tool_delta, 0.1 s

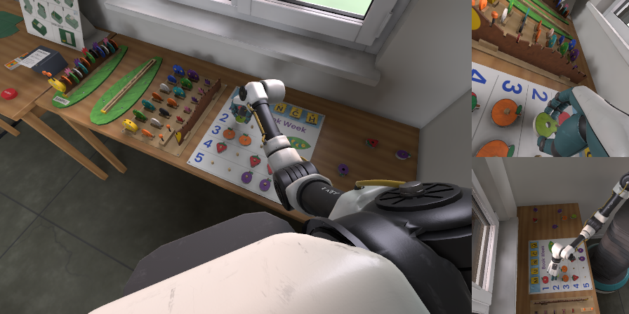R 24 683 566, 0 100 -1, -69 0 73, 35, tips 15 21 124, 24 73 125, 6 71 125, -10 43 56, -22 42 51. Base. Camera 1497, 0 87 49, 100 0 0

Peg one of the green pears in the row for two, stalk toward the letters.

R506520510500499505485t501516497i499492499m500493498r500500500l500500500 B500500500
